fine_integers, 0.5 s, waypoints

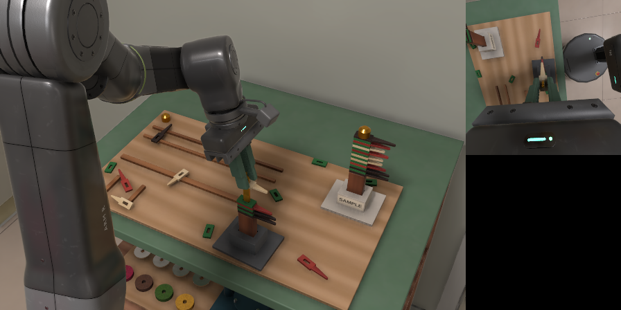R 469 -86 1011, -6 -23 -97, -97 25 0, 16. Base. Camera -165 -300 1655, 70 26 -66, 31 -95 -4
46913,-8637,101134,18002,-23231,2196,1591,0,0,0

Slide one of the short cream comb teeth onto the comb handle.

46999,-8626,96908,17990,-23205,2162,3090,2,3,0
